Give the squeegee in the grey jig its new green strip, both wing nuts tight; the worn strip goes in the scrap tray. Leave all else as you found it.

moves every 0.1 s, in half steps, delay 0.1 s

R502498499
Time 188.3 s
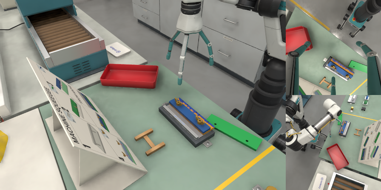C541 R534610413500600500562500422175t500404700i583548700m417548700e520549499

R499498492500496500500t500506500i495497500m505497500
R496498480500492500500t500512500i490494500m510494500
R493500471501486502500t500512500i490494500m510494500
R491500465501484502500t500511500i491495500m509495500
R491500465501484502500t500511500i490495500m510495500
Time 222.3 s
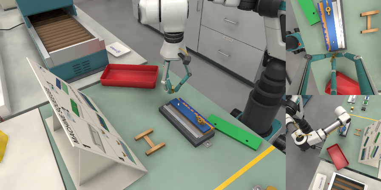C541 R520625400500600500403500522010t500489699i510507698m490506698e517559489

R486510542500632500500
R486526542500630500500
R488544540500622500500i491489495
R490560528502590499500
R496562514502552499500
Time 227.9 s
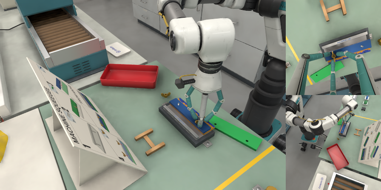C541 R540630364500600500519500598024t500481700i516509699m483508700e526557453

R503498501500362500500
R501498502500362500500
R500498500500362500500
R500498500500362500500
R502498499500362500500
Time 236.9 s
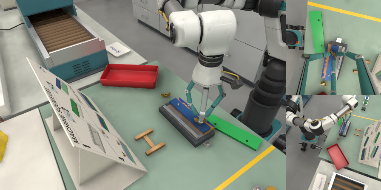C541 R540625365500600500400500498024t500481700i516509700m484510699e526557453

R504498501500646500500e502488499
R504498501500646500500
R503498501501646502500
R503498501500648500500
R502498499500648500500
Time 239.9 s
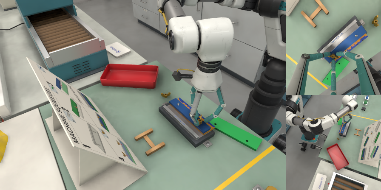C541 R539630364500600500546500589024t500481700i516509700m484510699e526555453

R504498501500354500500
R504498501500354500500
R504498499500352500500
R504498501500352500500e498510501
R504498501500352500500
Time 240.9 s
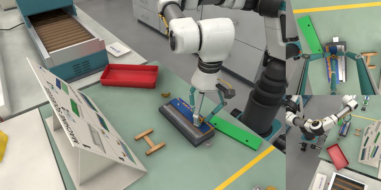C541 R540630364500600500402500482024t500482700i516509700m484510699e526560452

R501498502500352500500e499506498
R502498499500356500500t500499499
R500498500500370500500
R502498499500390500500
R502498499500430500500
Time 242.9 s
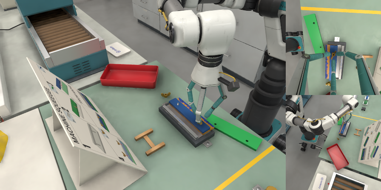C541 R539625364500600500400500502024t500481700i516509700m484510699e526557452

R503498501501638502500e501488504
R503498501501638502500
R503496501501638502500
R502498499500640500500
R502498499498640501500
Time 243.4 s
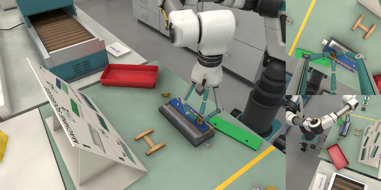C541 R539625365500600500461500592024t500481700i516509700m484510699e526554453

R502498499500640500500e503484503
R502496499500640500500
R502496499500640500500
R502498499500640500500
R500498500500638500500
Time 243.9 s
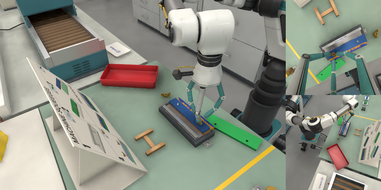C541 R539625364500600500553500585024t500481700i516509700m484510699e527551453

R502498499500638500500
R504498499500638500500
R503498501500640500500
R501498502500640500500
R500498500500638500500e506484498
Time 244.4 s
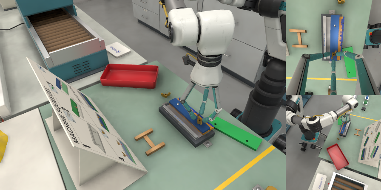C541 R539625364500600499600500496024t500481700i516509700m484510699e528548453

R502498499502626499500
R504500499502606499500
R504514499500568500500
R504528501500530500500
R504528501500488500500
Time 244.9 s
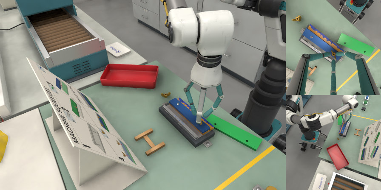C541 R539626364500600500562500421024t500481700i516509700m484510699e529545453

R506514500500452500500
R508502499500414500500
R507498502500386500500
R504498501500370500500m501501500e495514504
R504498501500364500500
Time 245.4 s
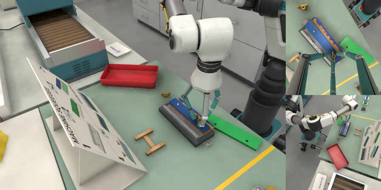C541 R539630365500600500592500460025t500481700i516509700m482507699e528549453

R504498501500360500500m502503500
R504498501500360500500
R503498501500360500500m503503500
R504498501500362500500m503504500
R503498501499362503500m504504500
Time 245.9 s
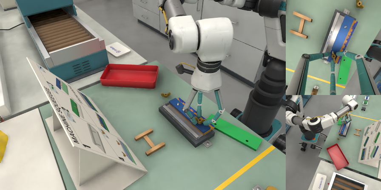C541 R539629364501600500586499550025t500481700i516509700m482508700e527552453

R503498501498360501500
R503498501500360500500e497514499
R502498499500360500500m504503500
R502498499501360502500
R503498501500360500500
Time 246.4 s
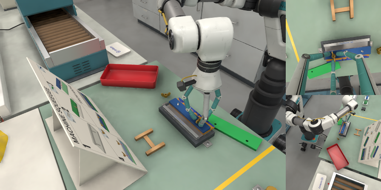C541 R540629364501600500488500599025t500481700i516509700m483510700e526555453

R501498502500362500500m504502499
R500498500500362500500
R500498500498362501500e499508496
R502498499498360501500
R502498499500360500500
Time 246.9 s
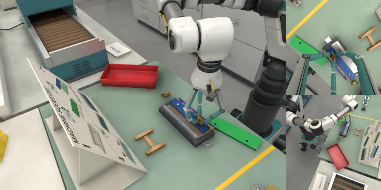C541 R539629365501600500408500540024t500481700i516509700m484510700e526558453

R504498499500360500500
R503498497500360500500
R503496497500360500500
R504498499500360500500m504501500
R504498499500364500500e499506498
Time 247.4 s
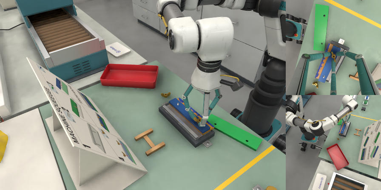C541 R539629365500600500414500448025t500481700i516509700m484510700e525560453

R504498499500376500500m504501499
R504498499500394500500
R505498496500430500500m503501499
hold
R506498498500488500500
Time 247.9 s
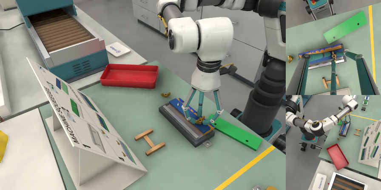C541 R539629365500600500486500401024t500481700i516509700m484509699e525561452

hold
hold
R504480499500524500500
R504466499500550500500
R504466499500586500500
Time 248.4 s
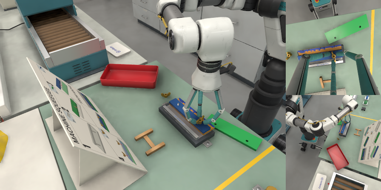C541 R539628364500600500482500402024t500481700i516509700m484510699e526560452

R504482501500612500500
R502494499500630500500m498499501e501488504
R502498499500636500500
R503496501501638502500
R504498501500636500500m499499500
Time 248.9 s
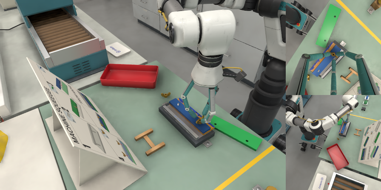C541 R539625364500600500418500442024t500481700i516509700m485510700e526557452

R502498499500636500500
R502498499500636500500
R502496499500638500500
R504498499500638500500e502490499
R504498499500638500500
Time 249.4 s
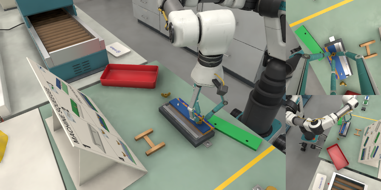C541 R539625364501600500413501550024t500481700i516509700m484509700e526555453

R504498501501636502500
R504498499501636502500
R504498499500636500500
R502498499500638500500e503488501
R502498499500638500500
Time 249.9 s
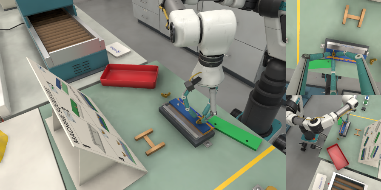C541 R540625364500600500499500600024t500481700i516509700m484509700e527552453

R504498501500638500500
R504496499500636500500
R502496499500636500500
R504498499500636500500e506480500
R504498499500638500500
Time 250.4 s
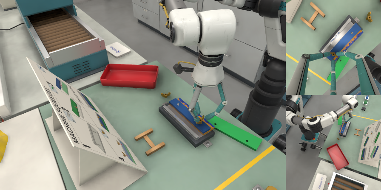C541 R539625364500600500580500561024t500481700i516509700m484509700e527550453

R504498501501638502500
R504498501500638500500
R504498499500634500500
R504498499500624500500
R504500499500604500500
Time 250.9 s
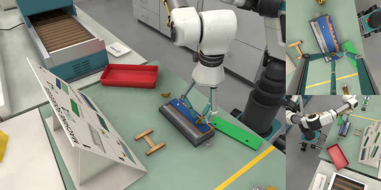C541 R540625364500600500589500453024t500481700i516509700m484509700e529544452

R502516499500568500500
R503528501500530500500
R501526504500488500500
R499514504500454500500
R499502503500416500500
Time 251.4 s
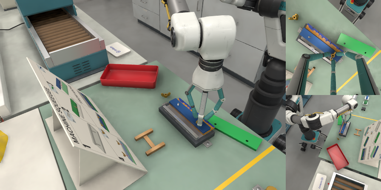C541 R540629364500600500569500428024t500481700i516509700m484509700e529546452

R501498502500388500500
R503498501500370500500e494516502
R501498502500366500500
R503498501501364502500i501496500
R502498499501364502500
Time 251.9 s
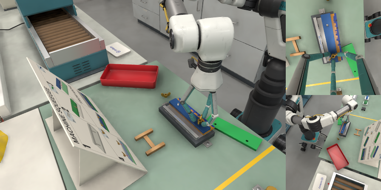C541 R539629364500600500600500496025t500481700i515512700m484509700e528548453

R502498499500364500500
R500498500500364500500i502495500
R500498500500364500500i502495499
R502498499500364500500i502495499
R502498499500364500500e497512499
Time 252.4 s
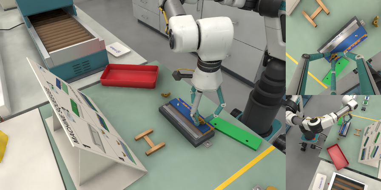C541 R539629365500600500546500589024t500481700i516510699m484509700e526553453

R502498499498362501500
R502496499498362501500
R504496499500362500500
R504498499500364500500
R506498498500364500500
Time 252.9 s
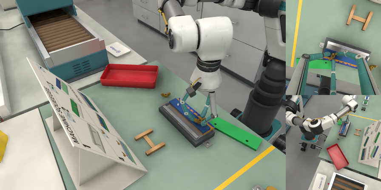C541 R539629365500600500447500585025t500481700i516510699m484509700e526556453

R504498499500364500500i501496500
R504498499500364500500e499508498
R506498498500364500500
R506498498500364500500
R506498498500362500500
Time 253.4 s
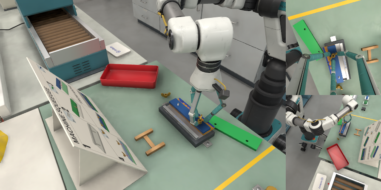C541 R539629365500600500400500499025t500481700i517510700m484509700e526558452

R504498499500364500500i499495500
R503498501500376500500
R503498501500396500500
R503498501500432500500
R503498501500466500500i499500500
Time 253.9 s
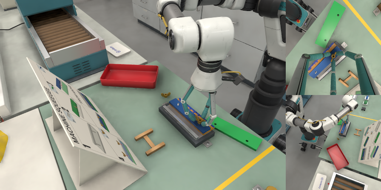C541 R539629364500600500440500420024t500481700i517506700m484510700e525560452

Ri499501500
Ri499502499
hold
Ri500501499
Ri500501500
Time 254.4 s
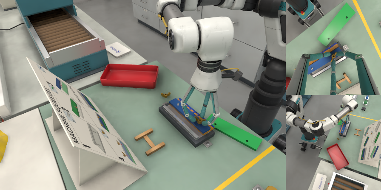C541 R539629365500600500448500415024t500481700i516508699m484509700e525560453

R504500499501496502500t500506500i496499501m505497500
R502504499500488500500i497498501
R504504499500484500500t500506500i496498500m505497500
Rt500502499m503498499
Rt500505498i493495497m507496497
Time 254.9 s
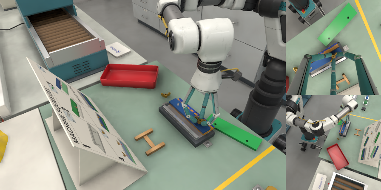C541 R539630364500600500453500412015t500487700i513508700m488507700e525561452

Rt500509496i488491495m511493495
Rt500510496i488491495m512492495
Rt500511496
R502494499t500510497i489491495m511492495
R502486499i489490495
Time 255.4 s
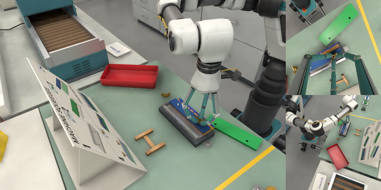C541 R539630364500600500454500411010t500489698i510508699m491506699e525561452

R499478496
R493476490500504500500
R474480473500512500500
R448484449501522502500
R425500430501532502500m509492496
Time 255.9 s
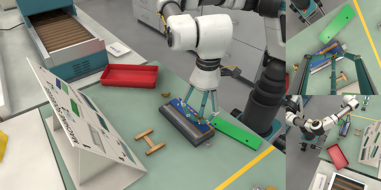C541 R536626362501600500450500413010t500489699i510507699m491506698e527559449

R412526417501538502500
R422552426499534503500
R449570451499522503500
R476568478i490490495
R494554494
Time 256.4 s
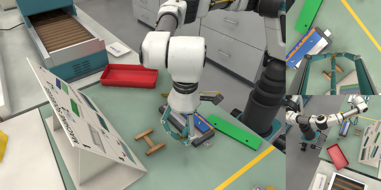C541 R521633348501600501433501426010t500489699i510507699m491505698e534564436

R500534500t500505498i495495498m505496498
Rt500501500i500501500m500500501
R503506501t500499500i501501500m499501500
Rt500499500i501501500m499501500
Rt500498500i502500500m498501499
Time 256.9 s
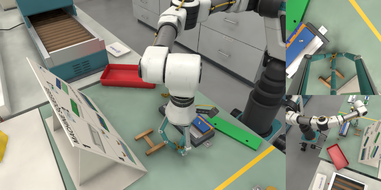C541 R520641347500600500432500427013t500487699i511508699m490507699e534568435

Rt500497500i503501500m497501500
Rt500497500i503501500m497501500
Rm497501500
R504490499t500498500
R504476499i501500500m498501500
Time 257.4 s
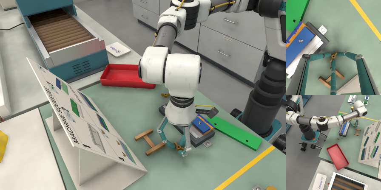C541 R520642347500600500432500427021t500483699i515510699m486508699e534568435

R504460501t500494500i505502500m494503501
R505450503500502500500t500489500i510505500m490506501
R511442522500506500500t500485500i514507500m486508500
R521434552500516500500t500487500i512506500m488507500e472460555
R533438590500524500500t500493500m493504500
